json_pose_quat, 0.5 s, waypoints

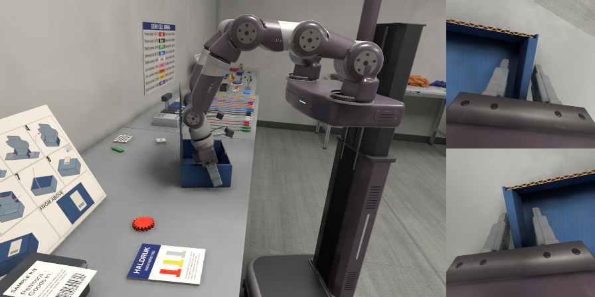R 432 -105 33, -36 -3 -93, -3 100 -2, 40. L 430 129 31, -35 1 -94, -1 100 2, 40. Base. Camera 545 1008 478, -14 -92 -36, -99 12 6
{"right": {"position": [0.432, -0.105, 0.033], "rotation": [0.185, 0.011, -0.983, 0.013], "gripper": 0.040}, "left": {"position": [0.430, 0.129, 0.031], "rotation": [0.177, 0.006, -0.984, -0.008], "gripper": 0.040}, "base": [0.000, 0.000, 0.000]}

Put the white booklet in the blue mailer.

{"right": {"position": [0.442, -0.102, 0.072], "rotation": [0.086, 0.009, -0.996, 0.000]}, "left": {"position": [0.439, 0.128, 0.070], "rotation": [0.087, 0.010, -0.996, 0.000]}}
